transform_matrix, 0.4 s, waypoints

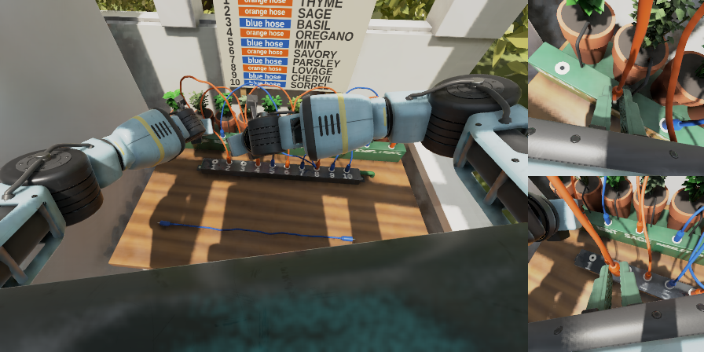R 562 -5 172, 66 25 -71, 34 -94 -1, 12. L 727 146 84, 70 7 -71, 10 -100 0, 12. Base. Camera 103 -9 621, 60 -7 -80, -12 -99 0
right matrix: 0.667 0.337 0.664 0.562 0.231 -0.941 0.245 -0.005 0.708 -0.010 -0.706 0.172; gripper: 0.012
left matrix: 0.705 0.099 0.703 0.727 0.071 -0.995 0.068 0.146 0.706 0.002 -0.708 0.084; gripper: 0.012
base: 0.000 0.000 0.000

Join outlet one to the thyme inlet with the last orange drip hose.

right matrix: 0.668 0.337 0.664 0.563 0.231 -0.941 0.246 -0.004 0.708 -0.010 -0.706 0.171; gripper: 0.000
left matrix: 0.710 0.099 0.697 0.727 0.071 -0.995 0.068 0.146 0.700 0.002 -0.714 0.072; gripper: 0.000
